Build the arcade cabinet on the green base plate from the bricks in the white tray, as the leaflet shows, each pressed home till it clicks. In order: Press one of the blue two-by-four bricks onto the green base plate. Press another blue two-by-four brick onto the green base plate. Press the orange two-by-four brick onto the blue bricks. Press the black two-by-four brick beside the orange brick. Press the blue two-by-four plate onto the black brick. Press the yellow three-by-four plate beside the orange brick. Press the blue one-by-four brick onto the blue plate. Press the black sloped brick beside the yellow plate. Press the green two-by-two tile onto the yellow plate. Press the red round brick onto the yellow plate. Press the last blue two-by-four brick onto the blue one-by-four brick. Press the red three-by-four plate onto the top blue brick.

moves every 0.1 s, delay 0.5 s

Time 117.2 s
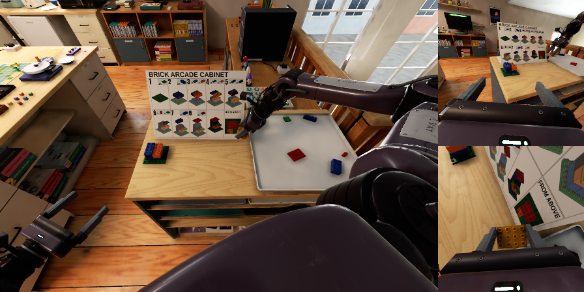C551 R518634377454588513528500596062e602551315 L407621294535519592594500465110e384556172 E469551

R448495489500495500500
R447495489500495501500
R448497488500495500500
R447495488501495500500
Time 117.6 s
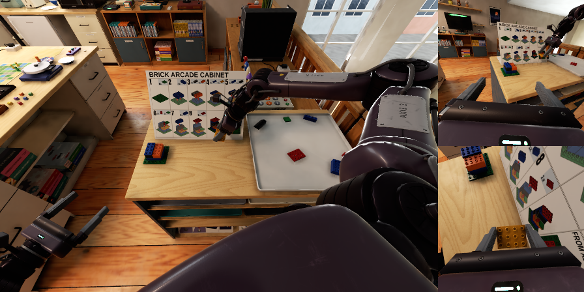C551 R494632371452587509519500598062e590547325 L407621294535519592594500465110e384556172 E469551

R448496488501495500500
R448497488500495501500
R449499489500495501500
R454503490500496500500
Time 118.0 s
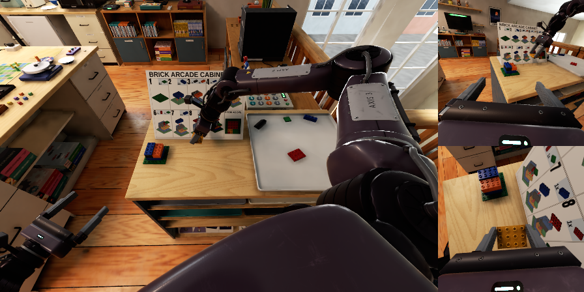C551 R470631366452588505512500599062e572545334 L407621294535519592594500465110e384556172 E469551

R463508491500497500500
R478512494501497501500
R492514498
R500509500
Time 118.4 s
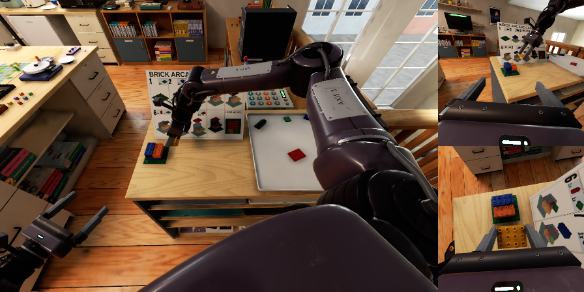C551 R447630361452588502504500600062e552545338 L407621294535519592594500465110e384556172 E469551

hold
hold
hold
hold
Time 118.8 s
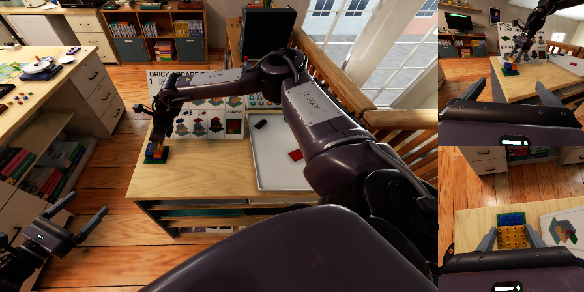C551 R433634358452588500499499600062e536548337 L407621294535519592594500465110e385556172 E469551

R501499500
hold
hold
hold
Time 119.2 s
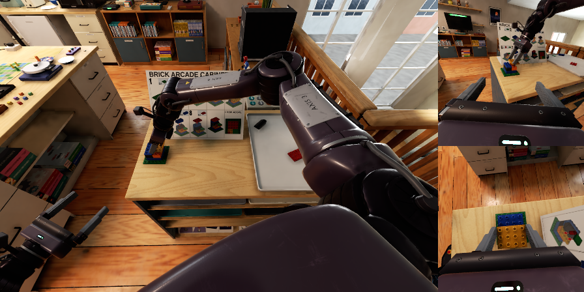C551 R432636358451587500499499600062e535550337 L407621294535519592594500465110e384556172 E469551

hold
hold
hold
R503499500
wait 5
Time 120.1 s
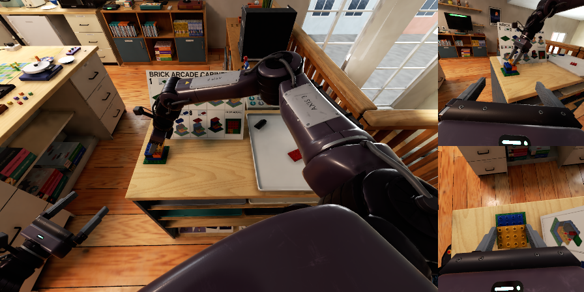C551 R432636358451587500499499600062e535550337 L407621294535519592594500465110e384556172 E469551

hold
R503504499499500500500
R503508498
R503508499
R502505500
R501503500500500500500
R501502499
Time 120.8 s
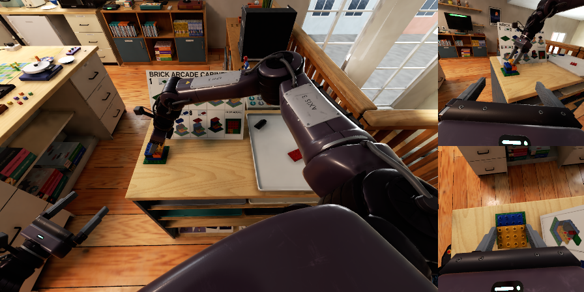C551 R433636358451587500499499600062e535549337 L407621294535519592594500465110e384556172 E469551

R502506499500500499500
R503511499500500498500
R504516499
R505520499499500497500
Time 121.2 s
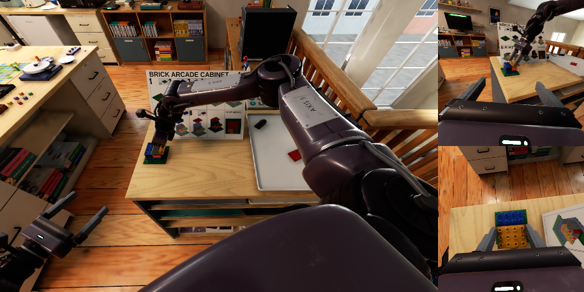C551 R433639358452587499499500600062e535551337 L407621294535519592594500465110e384556172 E469551

R505518499
hold
R505515499
hold
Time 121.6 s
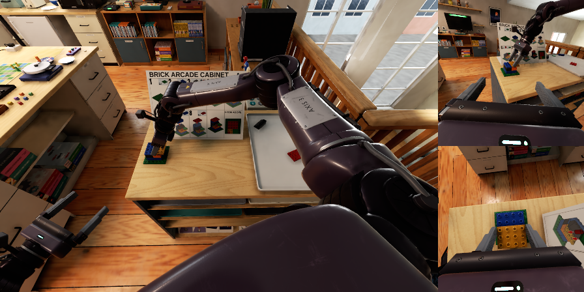C551 R433640359452588500499500600062e534552338 L407621294535519592594500465110e384556173 E469551

hold
R503508499500500498500
R502502499500500499511
R502500499500500500500
hold
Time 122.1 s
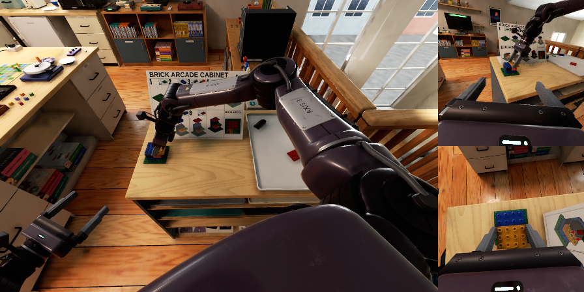C551 R432641359452588500499500600063e533553338 L407621295535519592594500465110e383556174 E469551

hold
hold
hold
hold
hold
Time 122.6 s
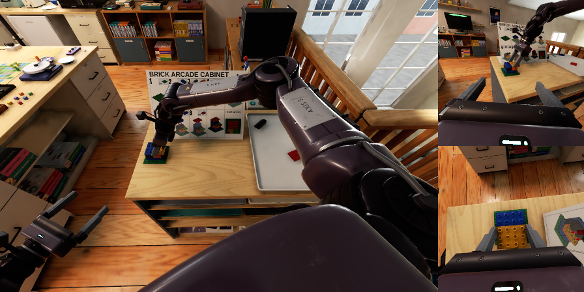C551 R433641358452588500499500600063e534552337 L407621295535519592594500465110e384556172 E469551

R503486501500502500500
R508475502500504500505
R523475505500509501500
R540482508499513501500
R550489512500515501500
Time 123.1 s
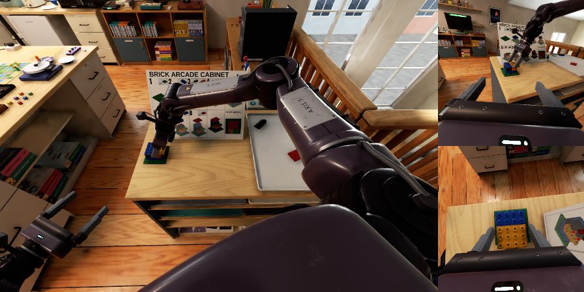C551 R433641358452588500499500600074e534552337 L407621294535519592594500465110e384556172 E469551

R554496513500516500500e545496497
R554500512500516500500e543498494
R553501512500516500500e543501491
R554502512500516500500e543504488
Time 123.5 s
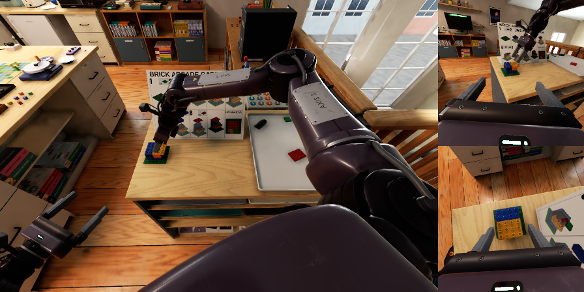C551 R440632360452588504509500600078e541548338 L408621294535519592594500465110e385556172 E469551

R554502512500516501500e540504486
R554502512500516501500e537502484
R555502513500516500500
R554501513501516500500
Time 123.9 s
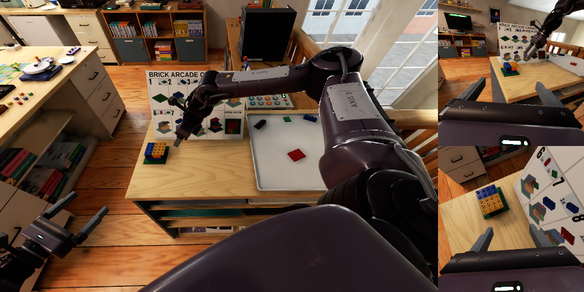C551 R463631366454587516533500594079e562547337 L407621294535519592594500465110e384556172 E469551

R554502513501516500500
R554502514500516500500
R554502515500516500500
R553501515501516500500
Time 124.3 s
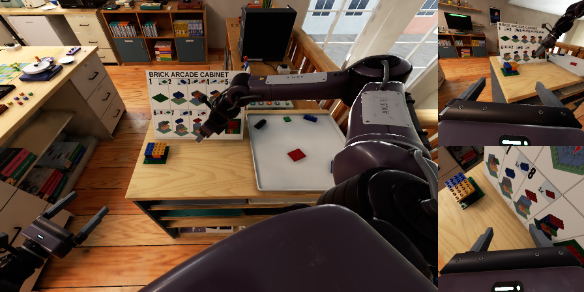C551 R486631372458587527555500583079e581548330 L407621294535519592594500465110e384556172 E469551

R553501515501517500500
R553501516501517500500
R553501516500516500500
R553501517500516500500
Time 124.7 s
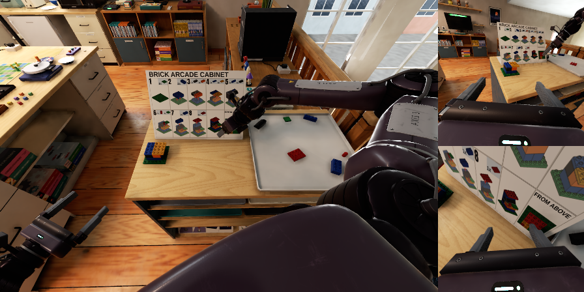C551 R510632379466586537574500567079e596550321 L407621294535519592594500465110e384556172 E469551

R553501517501516500500
R553502517501516500500
R553501518501516500500
R552500519501517500500
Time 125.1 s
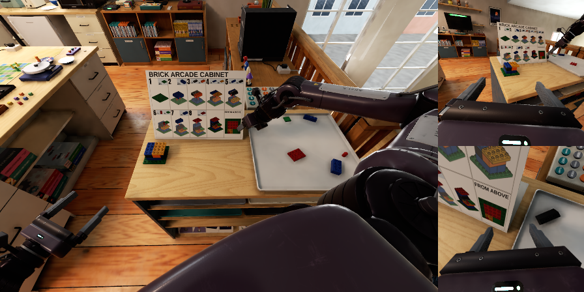C551 R534633386477586545589500546079e606552311 L407621294535519592594500465110e384556172 E469551

R552501519501517500500
R552501518501516500500
R551500519501516499500
R551501519501516499500
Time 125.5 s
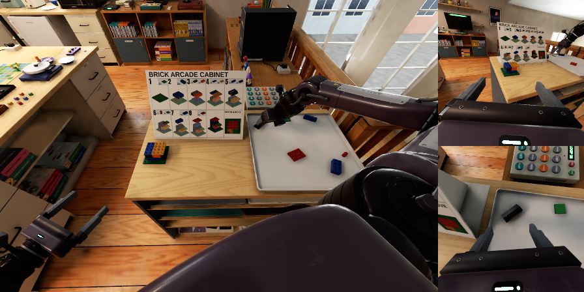C551 R557634395488586550597500523079e610553304 L407621294535519592594500465110e383556172 E469551

R551501518501516500500
R552501518501516500500
R550502518501516499500
R546503516501515499500e484498521 Le499501501
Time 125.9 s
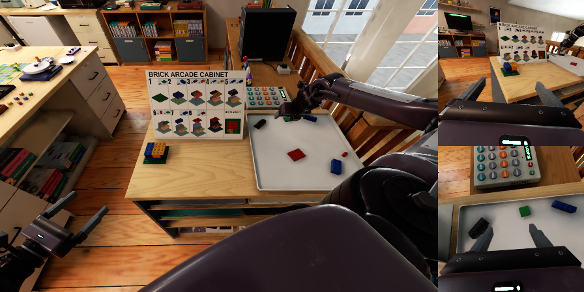C551 R580635404501585553600500497079e611553303 L407621294535519592594500465110e383556172 E469551

R540505514501513499500
R528506511501510499500
R516511504500506500500
R506506501
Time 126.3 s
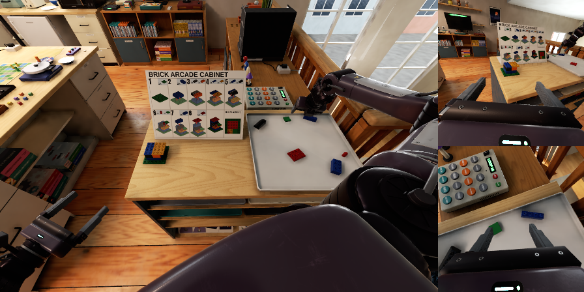C551 R603636413514585551596500473079e608553307 L407621294535519592594500465110e383556172 E469551

R502501498
hold
hold
R499499499
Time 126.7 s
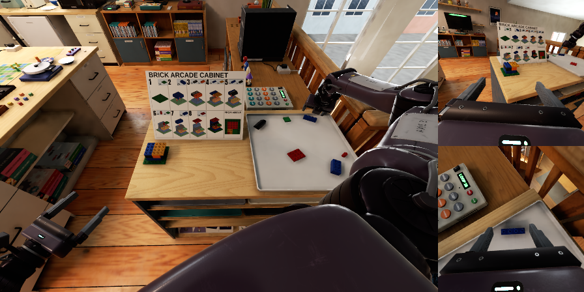C551 R619640419524584548590500456079e602553315 L407621294535519592594500465110e383557172 E469551

hold
R499504498
R498513498500501499500
R498517498
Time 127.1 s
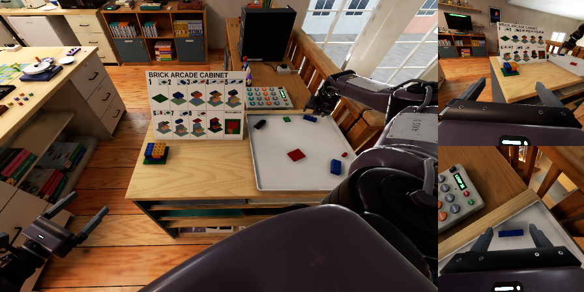C551 R620641420524584548590500456079e600554316 L407621294535519592594500465110e383557172 E469551

R498516498501500500500
R499510498
R499503498
hold
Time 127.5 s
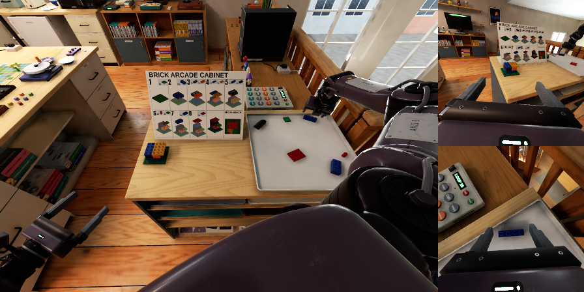C551 R620643419524584548589500455079e600554316 L407621294535519592594500465110e383557172 E469551

hold
R499498499500500500460
R499498499500500500460
R499498499500500500460
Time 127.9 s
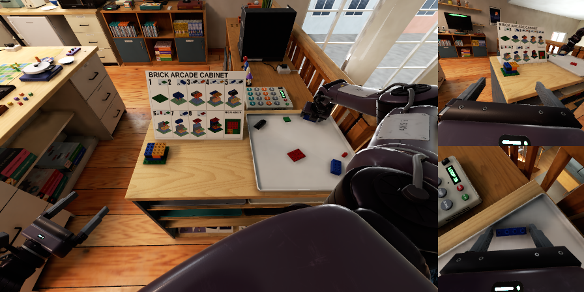C551 R619650419525584549589500455079e598556318 L407621294535519592594500465110e383557172 E469551

hold
R500499499
R500499499500500500460
R500499498500500500490
R500499498500500500490
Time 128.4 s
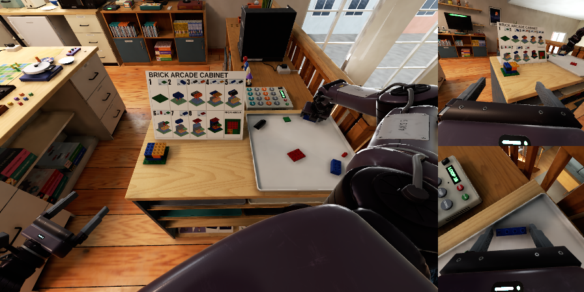C551 R619650419525584549589500455079e598556318 L407621294535519592594500465110e383557172 E469551

R500499499500500500490
R499499499
hold
hold
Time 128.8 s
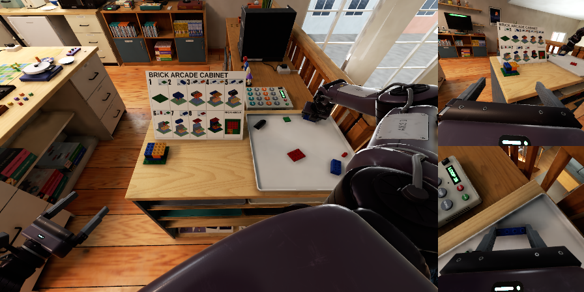C551 R619650419525584548589500455062e598556319 L407621294535519592594500465110e384557172 E469551

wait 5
R498499498
hold
hold
hold
R499485498500499500500
R496472497500497500500
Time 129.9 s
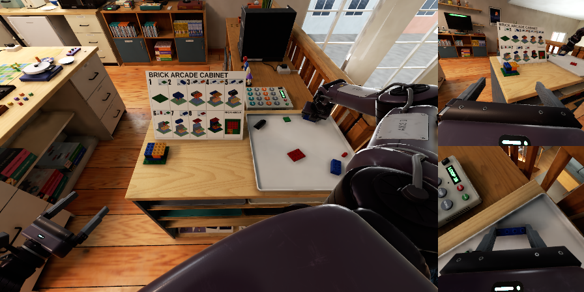C551 R619650419525584548589500455062e598556319 L407621294535519592594500465110e383557172 E469551

R482469492500492500500
R466472487500487500500
R456480483500485500500
R450488481500485500500
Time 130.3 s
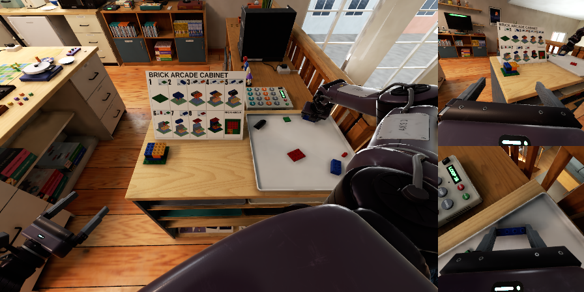C551 R619650419525584548589500455062e598556318 L407621294535519592594500465110e384557172 E469551

R447494481500485500500
R447497481500484500500
R447498480500484500500
R447497480500485501500
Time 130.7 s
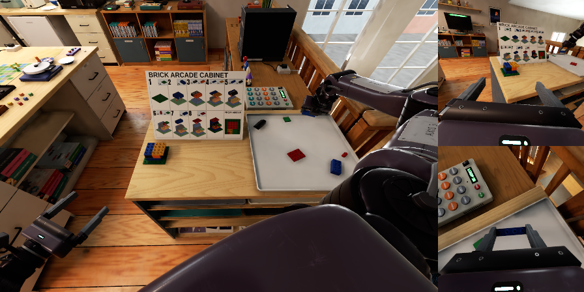C551 R611638416519584551594500466062e605553310 L407621294535519592594500465110e383557172 E469551

R447497480500485501500
R447497480500484500500
R447497480500484500500
R447498480499484500500
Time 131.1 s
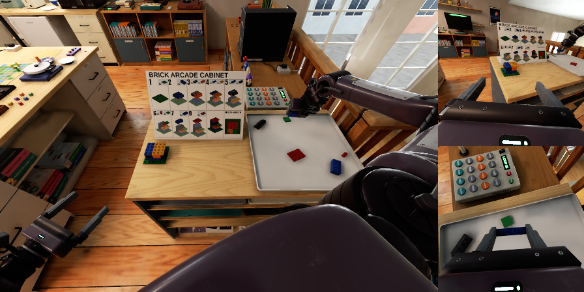C551 R588634408507584554599499489062e610553304 L407621294535519592594500465110e383557172 E469551

R446497481499484500500
R447497481500485500500
R447498481500485501500
R446497482500484501500e486498520
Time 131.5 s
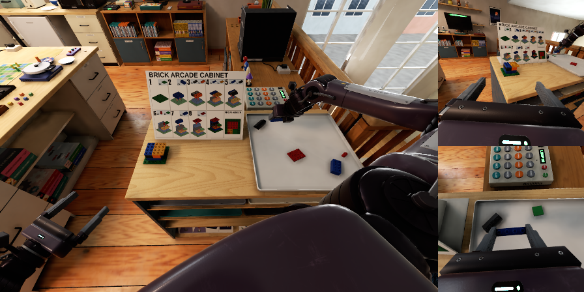C551 R565633399494584554599499513062e611553303 L407621294535519592594500465110e383557172 E469551

R447497483500484500500e482496523
R447497484500485500500e478497523
R447497484500485500500e477498524
R447497483500484500500e474496524
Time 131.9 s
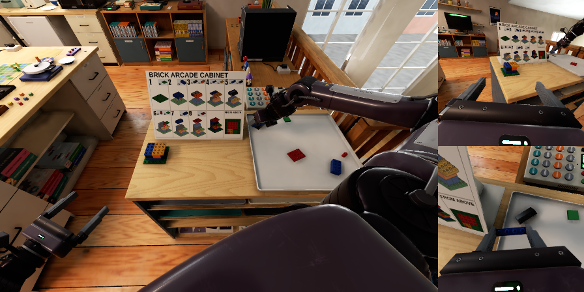C551 R541633390482584551593499536062e608553307 L407621294535519592594500465110e384557172 E469551

R446496484500484501500
R447497485500485501500
R447497486500485500500
R447498485500484500500
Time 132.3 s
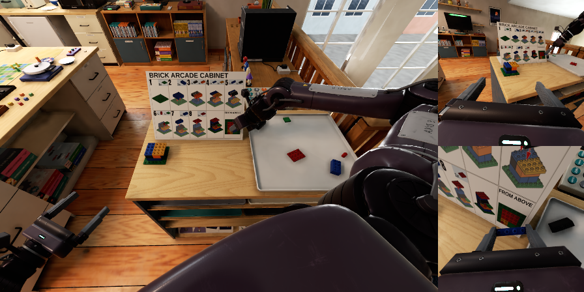C551 R517632383470584545582499557062e601552316 L407622294535519592594500465110e384557173 E469551

R446497486500484500500
R447497487500485500500e459496517
R447497487500485501500e457496515
R447496487500484501500
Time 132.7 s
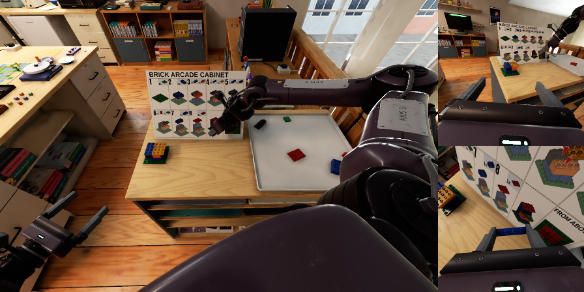C551 R493631376460584536566499575062e589550326 L407621294535519592594500465110e384557172 E469551

R447496487500484500500
R447497487500485500500
R448499487500485500500
R450500487500485501500
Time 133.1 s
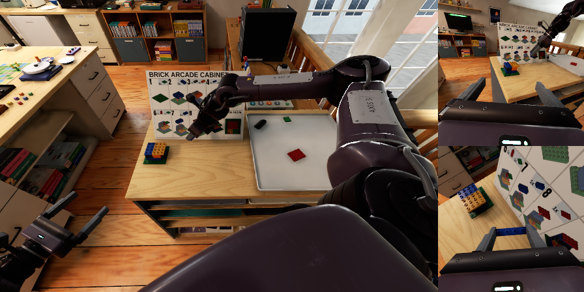C551 R469630370453584525546499589062e572549334 L407621294535519592594500465110e384557172 E469551

R455504488500486501500
R464509490500489500500
R479513494500493500500
R492514497500496501500
